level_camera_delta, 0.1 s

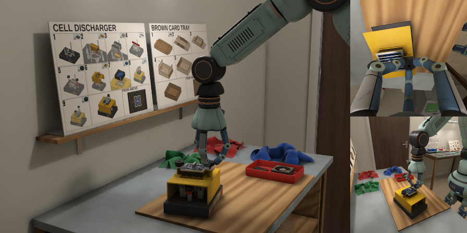R 89 350 1131, 1 100 0, 56 -1 -83, 20, tips 0 -18 146, 17 10 146, -15 9 146. Base. Camera 495, 0 20 98, 100 1 0

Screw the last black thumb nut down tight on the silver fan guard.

R500498500500500500485t500510495i485491492m515493493
